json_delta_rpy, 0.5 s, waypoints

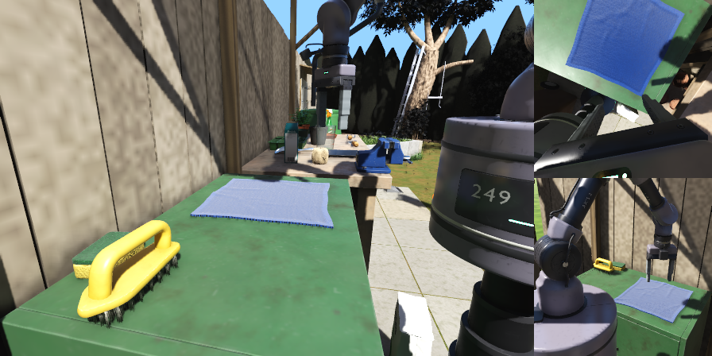R 183 -388 198, 0 0 -100, -12 -99 0, 80. Camera 727 156 251, -51 -82 -26, -85 53 -1

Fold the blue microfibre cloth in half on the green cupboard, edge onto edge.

{"arm": {"position": {"x": -15.5, "y": -23.5, "z": -55.8}, "rotation": {"roll": -0.2, "pitch": -0.2, "yaw": -31.8}, "grip": 0.37}}
